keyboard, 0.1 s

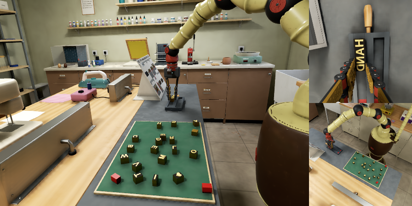R 97 353 1177, 0 100 -1, 98 0 -22, 23. Base. Camera 400, -1 32 95, 100 4 0

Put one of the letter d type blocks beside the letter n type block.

> z15
